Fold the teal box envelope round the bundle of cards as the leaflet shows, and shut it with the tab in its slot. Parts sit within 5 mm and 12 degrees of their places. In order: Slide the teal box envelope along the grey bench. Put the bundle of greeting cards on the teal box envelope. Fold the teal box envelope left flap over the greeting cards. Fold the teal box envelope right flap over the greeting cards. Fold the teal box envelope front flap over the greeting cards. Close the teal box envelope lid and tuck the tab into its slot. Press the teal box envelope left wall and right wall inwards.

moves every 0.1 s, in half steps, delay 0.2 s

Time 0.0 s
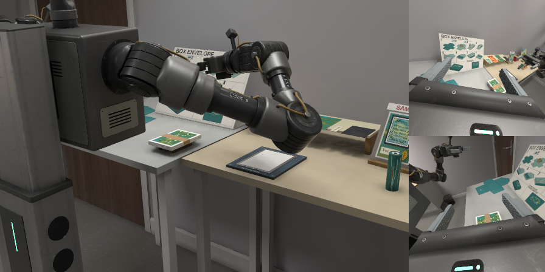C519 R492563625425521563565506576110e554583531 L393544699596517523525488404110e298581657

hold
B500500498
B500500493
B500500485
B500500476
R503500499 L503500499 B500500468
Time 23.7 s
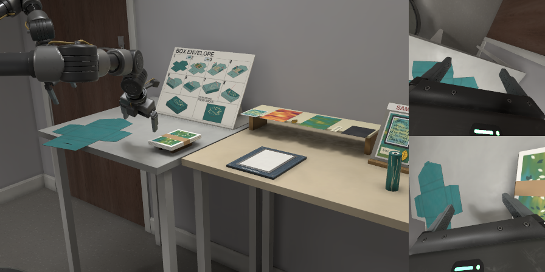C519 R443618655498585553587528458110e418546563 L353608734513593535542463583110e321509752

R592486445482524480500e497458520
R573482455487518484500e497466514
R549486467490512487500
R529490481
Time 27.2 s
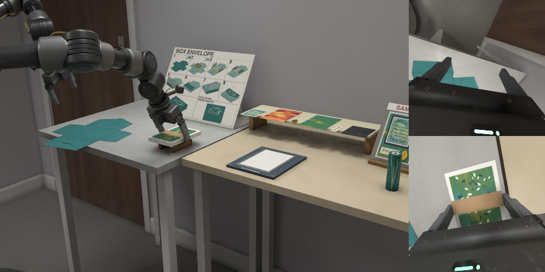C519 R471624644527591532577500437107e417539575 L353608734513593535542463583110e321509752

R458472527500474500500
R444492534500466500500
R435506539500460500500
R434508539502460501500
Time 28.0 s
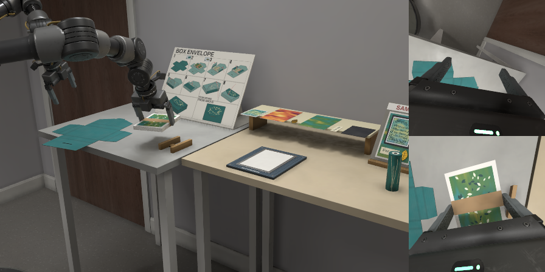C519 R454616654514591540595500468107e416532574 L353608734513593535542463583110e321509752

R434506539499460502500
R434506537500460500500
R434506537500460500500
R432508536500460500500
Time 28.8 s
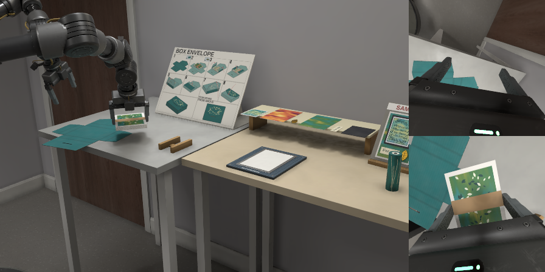C519 R428619669491591541597500523107e414530586 L353608734513593535542463583110e320509752

R433506534500460500500
R433506534500460500500
R432506536500460500500
R435506535500460500500
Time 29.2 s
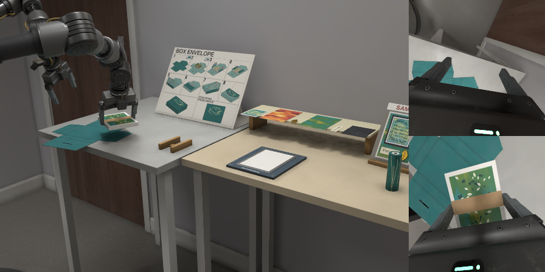C519 R415620676480591537588500548107e411530594 L353608734513593535542463583110e320509752

R435506535500460500500
R436508533500460500500
R436506533500462500500
R436506533500462500500
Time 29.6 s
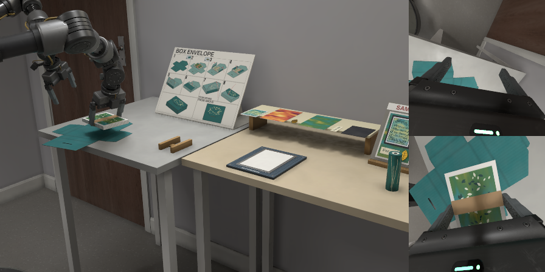C519 R401622683470591530571500571107e406530605 L353608734513593535542463583110e320509752

R446504529500468500500
R460504521500476500500
R479500511500486500500
hold
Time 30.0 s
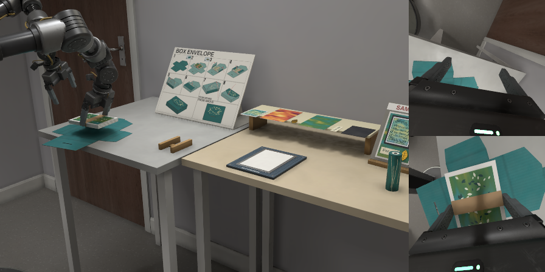C519 R389623689464591521551500586107e400531616 L353608734513593535542463583110e320509752

hold
R501500498
hold
R500512500
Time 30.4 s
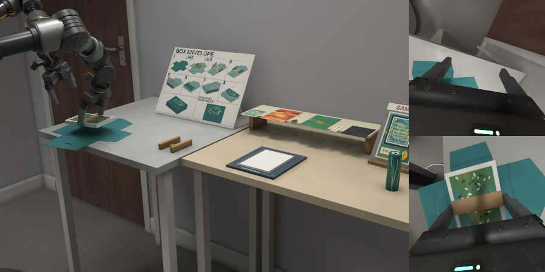C519 R387623691462591519545500589107e397531619 L353608734513593535542463583110e320509752

R500534500
R499546497
R498544499
R500530500
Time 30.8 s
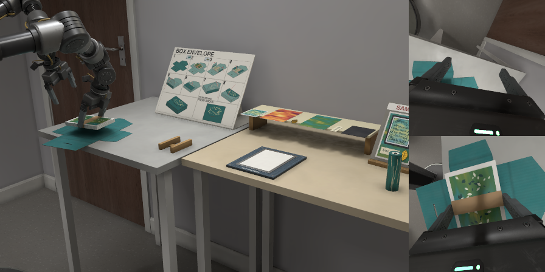C519 R387626691462591519545500589107e397533620 L353608734513593535542463583110e320509752

R500520500e502526501
R501510498500500500510e503516499
R501504498e503510499
Re500500500
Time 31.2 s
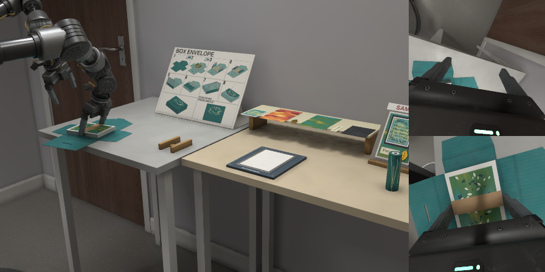C519 R386633690462591519545500589107e397538621 L353608734513593535542463583110e320509752

hold
hold
hold
R500500500
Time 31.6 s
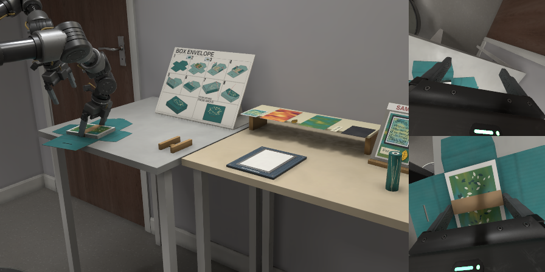C519 R387634690462591519545500589110e397539620 L353608734513593535542463583110e321509752

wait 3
R498486499 L500502500
R500472500 L501504498
R503460499500504500500 L503506497
R508458497500510500500 L503508497
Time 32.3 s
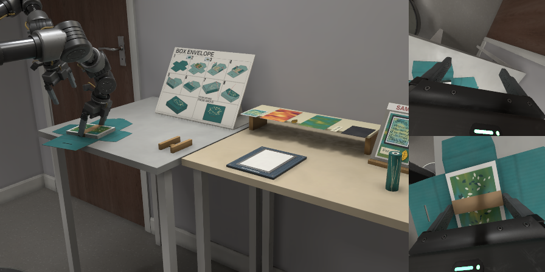C519 R386632690462591519545500589110e397539620 L353608734513593535542463583110e320509752

R517470494500522500500 L506512496503498499500
R527484491501532498500 L506516496
R532496489501538498500 L508518495
R534500490500538500460 L510522495501500498500
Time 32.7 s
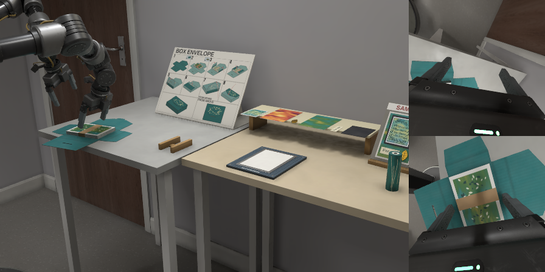C519 R389625690465591522554500584110e400534617 L354610733513592536541462583110e322510751

R532500489500540500460 L511524494503500499500
R532500489500540500460 L511524494
R532500489501540498460 L509522493503500499500
R535500488501540498460 L508522495
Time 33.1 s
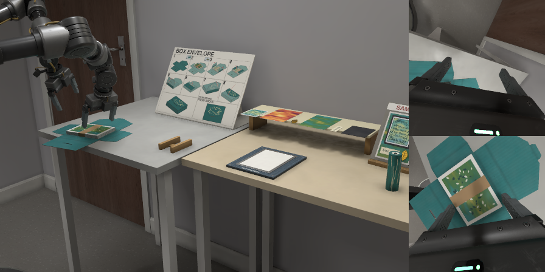C519 R395625688473591531574500567100e405535609 L356615732514592537541461582110e326514750

R535500488501538498460 L506520496501498498500
R535500488498538499460 L505520498
R535500488498540499465 L505518498
R535500488501540498500 L503516497502500501500
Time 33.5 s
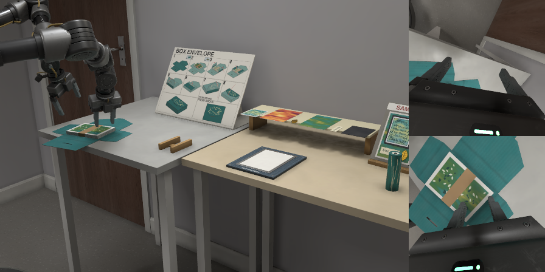C519 R402625685483591537590499544043e408536602 L357619731514591538540460582110e330518748

R535500486501540498500 L501512496
R533500487500538500500 L501512496503498499500
R535500486500540500500 L501512498
R533500487499538497500 L500512500
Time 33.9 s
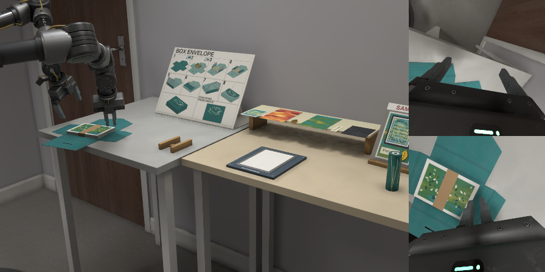C519 R409625683494591540598498518015e410537598 L358622731514591539539459582110e332520747

R534500485499540497500 L500512500
R534498485501540498500 L500512500500498500500
R536500484500540500500 L501512498
R535500486500540500500 L501510498
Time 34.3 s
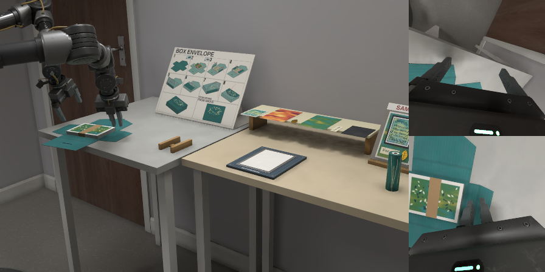C519 R416625680506591540600498491015e412538595 L358625731514591539538458582110e334523747

R534500485499538497500 L501510498
R532500484499538497500 L500510500501498498500
R526508489501532498500 L500510500
R519518490501526498500 L500508500
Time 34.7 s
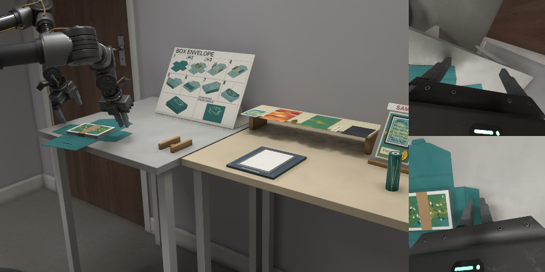C519 R423625677517591537594497465015e412539594 L358627730514591540538458583110e335525746

R508532497501516498500 L501506498
R498540499501510498500 L501506498
R493538502 L500504500
R496528500503504499500
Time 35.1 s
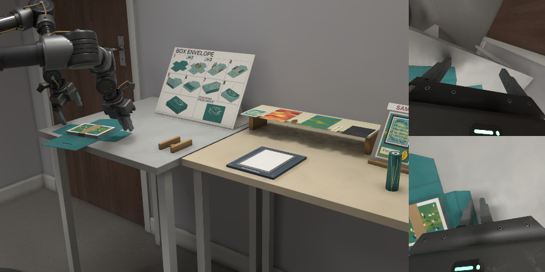C519 R426630676523591534587496451015e412542595 L359628730514591540537458583110e335526746

R499514502
R500506500
hold
hold
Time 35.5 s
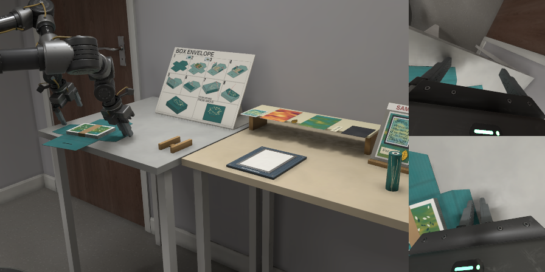C519 R425634676525590535586497449015e412546596 L359628730514591540537458583110e335526746

R500508500 L508502497
R500510500 L516500493
L519500490e515494482
L513500494
L510498497
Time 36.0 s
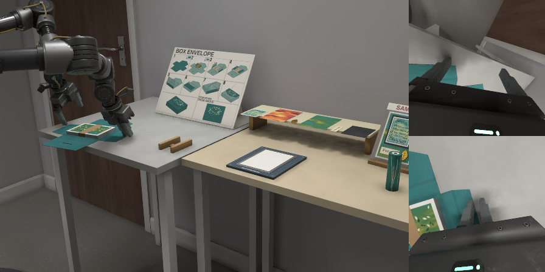C519 R425634676525590535586496449014e412546595 L360628729514591540537458583110e336527745

L510494497
L510490497
R497510501 L508488497498498493500
L505488498495498490500
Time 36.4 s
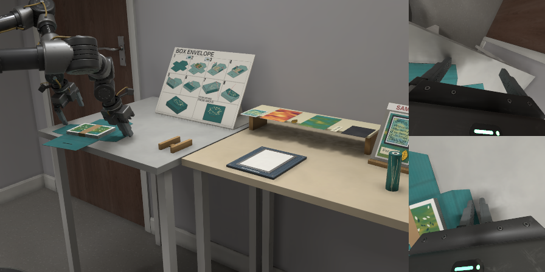C519 R425634676525590535586496448014e412546595 L360628729513591540538458582110e337525744

L505486498493498484500
L505486498490498481500
L505486498491498479500
L507488498491498479500
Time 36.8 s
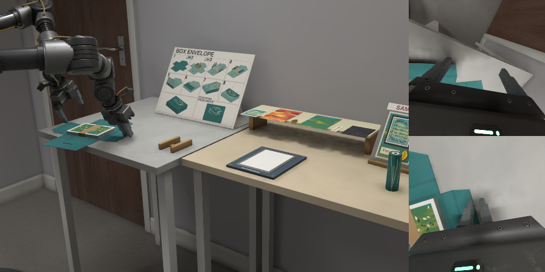C519 R425634676525590535586496448014e412546595 L360625729519590538536457583110e335524746

L508490497491498479500
L510490497489498479500
L510490497489498479500
L510492497490498481500
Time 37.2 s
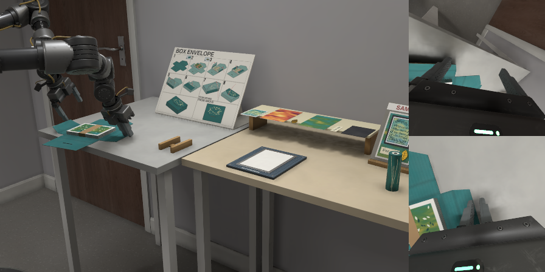C519 R425634676525590535586496448014e412546595 L361623729530589533530458586110e329523751

L510494495494498483500
L513496494496498488500
L516500493
L521508491502500505500
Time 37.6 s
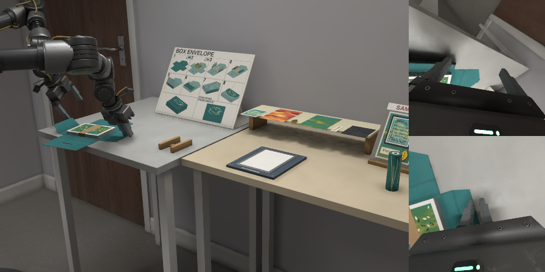C519 R425634676525590535586496448014e412546595 L362621728540587529525459588110e323525756

L523516492507504516500
L527528491511506526500
L527540491517508534500
R499512502 L526552493520506536500
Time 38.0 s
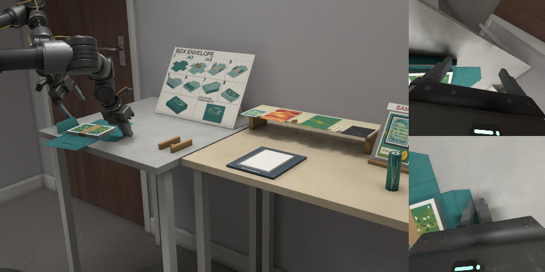C519 R425634676526590535585496448014e412546596 L365621727537588529529459587108e326524754

L526560495522504532500
R507506503499500502500 L506504507499500497500 B500500500
L500460511492498482495
R502506501
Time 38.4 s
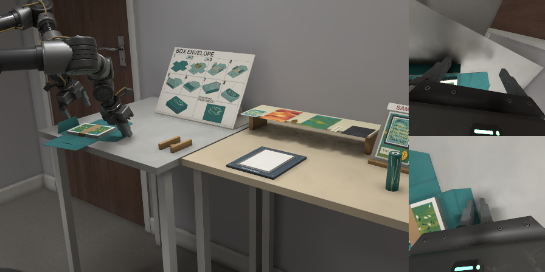C519 R425634676525590535586497449015e412546596 L369628724518592535542460581110e337526744

L496498500
hold
hold
hold
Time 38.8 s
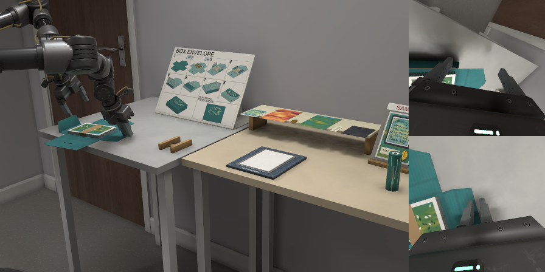C519 R425634677525590535586496448015e412546596 L368621726527591531537460584105e331522749

hold
hold
hold
hold
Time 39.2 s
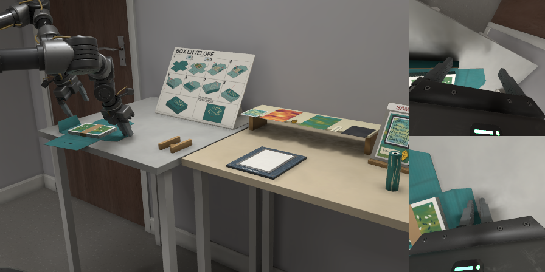C519 R425634676525590535586496448015e412546596 L368621726526591532537460584105e331522749

hold
R501512498 L497502501496492488505
R503516499 L496502500494486476500
R501518498 L498508499493488474500
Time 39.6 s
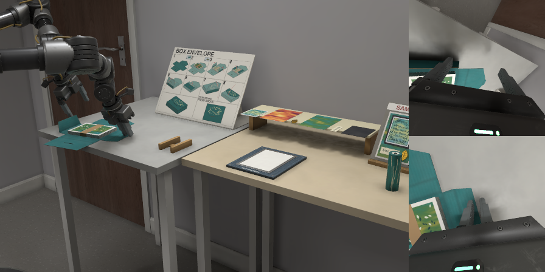C519 R425634676525590535586497448015e412546596 L368621726527591532537460584105e331522749

L504510500495494481500
hold
hold
L504502501498500499500
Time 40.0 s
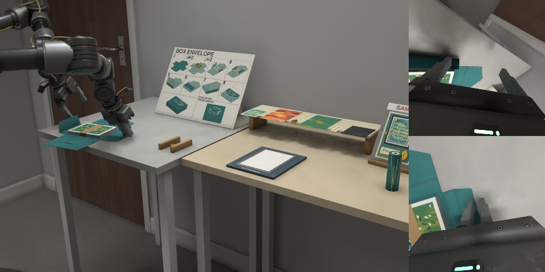C519 R425634676525590536586497448014e412546595 L367622726538587530525459588110e329525752

hold
hold
hold
hold
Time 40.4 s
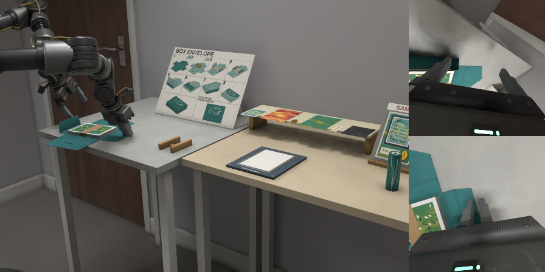C519 R425634676525590536586497448014e412546595 L367622726539587530525459588110e328526753

L502502501
L502504501
L504506501501502503500
L506510500502502505500
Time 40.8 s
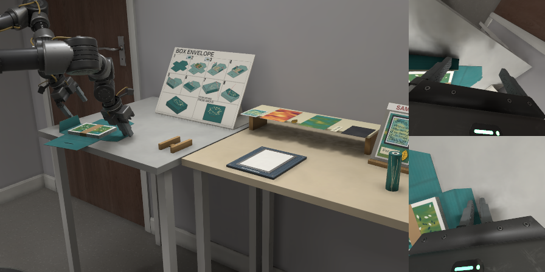C519 R425634676525590536586497448015e412546595 L367622726539587530525459588110e328526753

L508512501504502506500
L508514501502502505500
L508512501503502508500
L508512501504502512500
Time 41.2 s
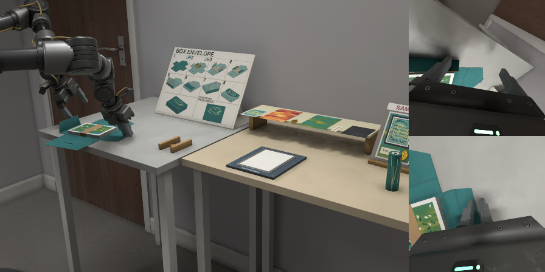C519 R425634676525590536586497448015e412546595 L368624726537588531527458587110e329527752

L511510500508504514500
L511510498508504514500
L511510498508504514500
L509510499507504516500e525494473
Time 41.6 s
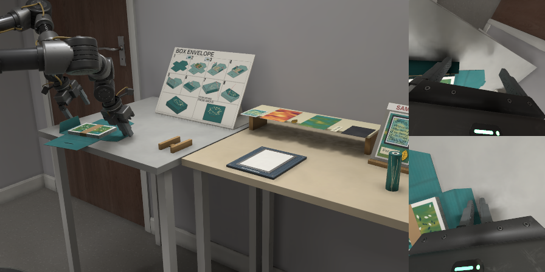C519 R425634676525590536586497448015e412546595 L369626726531589533532458585110e332527749

L511508500507502516500
L511508498507502516500
L511508498509500516500
L510506497506500511500
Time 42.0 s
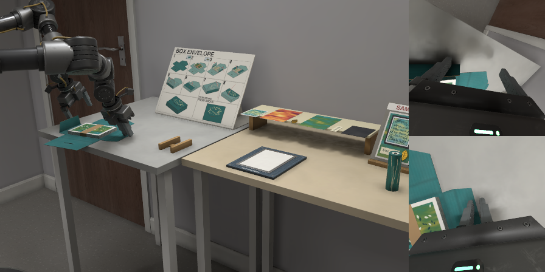C519 R425634676525590536586497448014e412546595 L370627725521591537539458582110e337527744

hold
hold
R503516499
R503508499 L506504500
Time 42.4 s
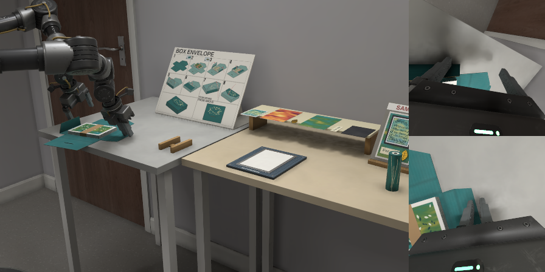C519 R425634676525590536586497448014e412546595 L371628725515590540543458580110e341527739

R506500496
R528498489497500501500
R546500481
R541506484
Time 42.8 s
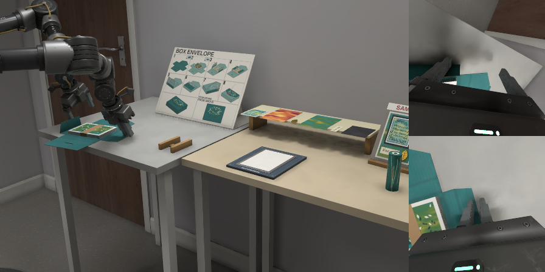C519 R426634676525590535586497448015e412546595 L372628725515591540543458580110e341527739

R516512491
R503512497
hold
hold
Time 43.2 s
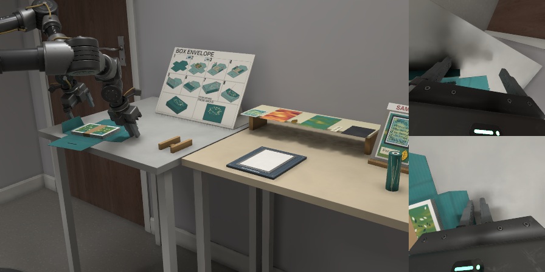C519 R432634674524590535586497448015e413546593 L372628725516590540542457580110e342527739

hold
R503502497
R503492497
R511492494
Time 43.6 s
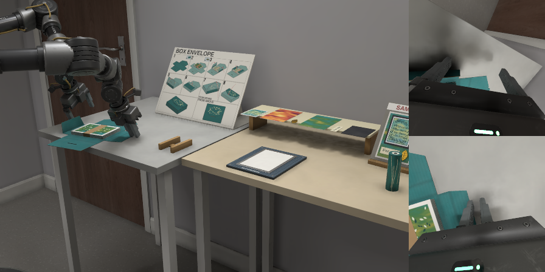C519 R432634674524590536586497448015e413546593 L372628725516590540542457580110e342527739

R516496491
R514506491
R503512497
R492512503
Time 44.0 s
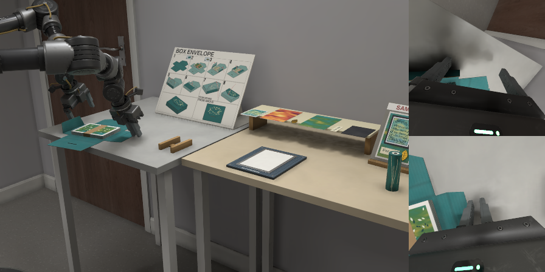C519 R434633673525590535585497448015e413546592 L372628725516590540542457580110e342527739

R484506509
R478506513
R475506516
R475506514
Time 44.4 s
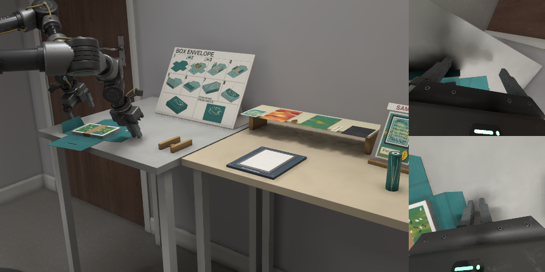C519 R434634673525590535585496448013e413546592 L372628725516590540542457580110e342527739

R477506515
R480506512
R483506511
hold
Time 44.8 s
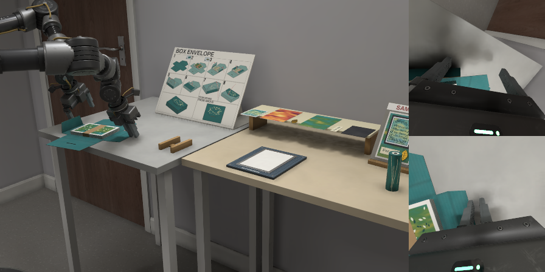C519 R431634674526590534585496448013e412546594 L372628725516590540542457580110e342527739

R488504508
hold
hold
hold
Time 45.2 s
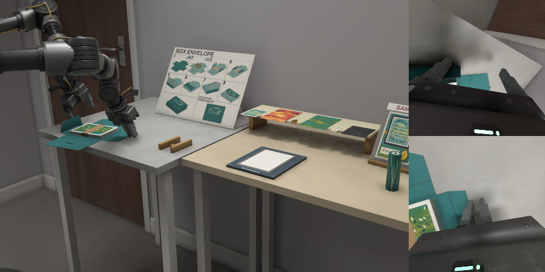C519 R430634675526590534585496448014e412546595 L372628725516590540542457580110e342527739

hold
R492502503
R492500503
R492496503
R494494504501500503500
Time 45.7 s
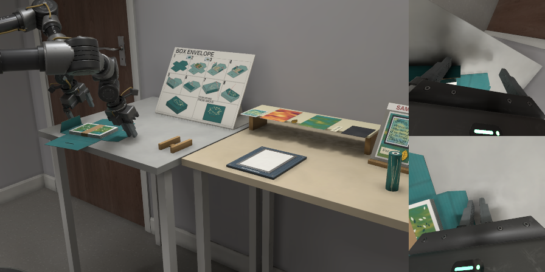C519 R429634675525590534585496448014e412546595 L372628725516590540542457580110e341527739

R494490504502500505500 L501500498
R494488504505500508500
R494486504508500512500
R494488504511500517500
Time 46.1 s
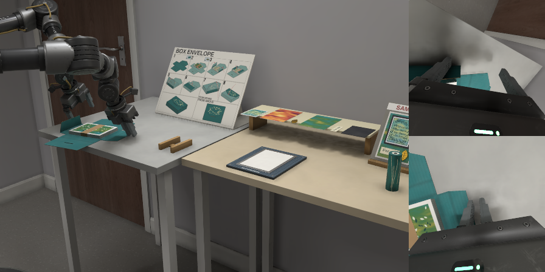C519 R429633675524591535585497448014e412546594 L371628725516590540543457580110e341527739

R492488505512500520500
R491488507512498520500
R489488506512498518500
R488490508512498518500
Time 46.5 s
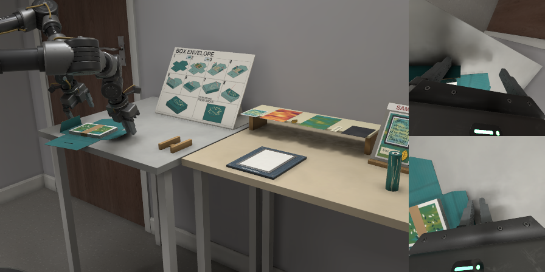C519 R428631675516590540585508448014e414546590 L371628725515590540543457580110e342527739

R486492508512500518500
R486494508511500517500
R486494508509500514500
R486496509506500511500
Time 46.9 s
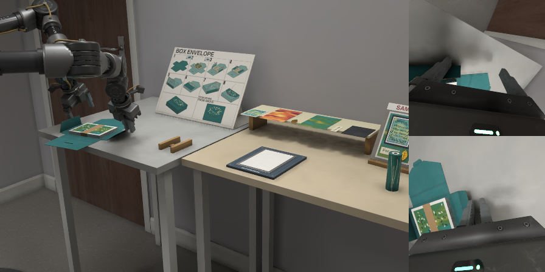C519 R427629676505588546583521449014e415548586 L371628725515590540543457580110e342527739

R484498509503498508500
R478500513502496505500
R478502513502492501500
R486498509
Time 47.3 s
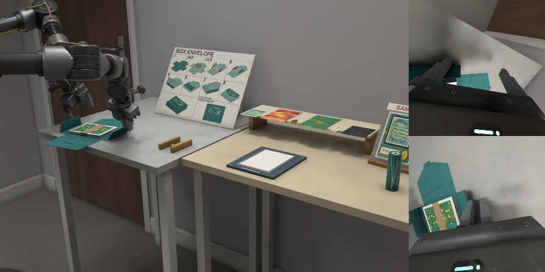C519 R425628677499586550581530450015e415549584 L371628725516590540543457580110e342527739

hold
hold
hold
R489492506499496504500
